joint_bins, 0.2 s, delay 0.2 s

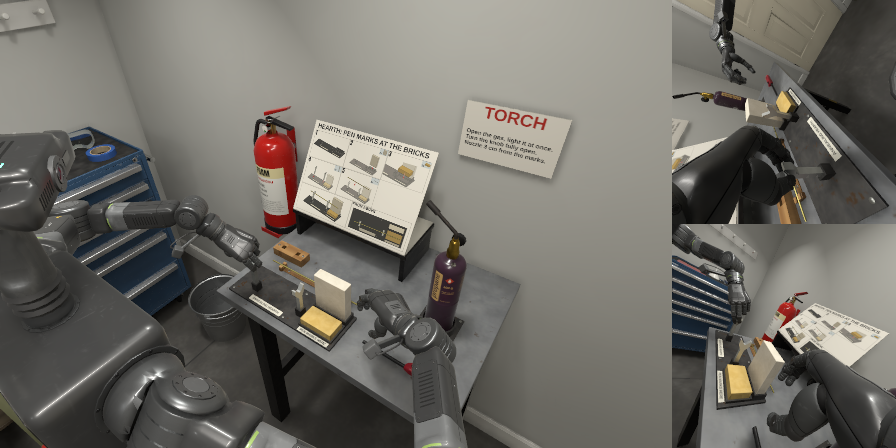R joints 48 74 -59 105 131 -37 -54, 444 -238 151, 13 45 -88, 55 71 44, 47, tips 15 16 125, 23 78 126, 6 78 126, -10 41 66, -21 39 59. L joints 60 57 -68 115 78 -49 -47, 449 151 113, 44 1 -90, 0 100 1, 7, tips 16 -35 124, 24 -57 125, 7 -56 126, -10 -43 56, -22 -42 51. Torso joints 349. Base. Camera -57 -527 867, 64 48 -61, 58 -81 -2

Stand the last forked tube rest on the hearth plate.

128 128 128 128 128 128 128 123 128 128 128 128 128 128 128 128 128 128 128 128 128 128 128 128 128 128 128 128 129 128 0 129 141 134 129 123 130 130 121 132 128 128 128 128 128 128 128 128 128 128
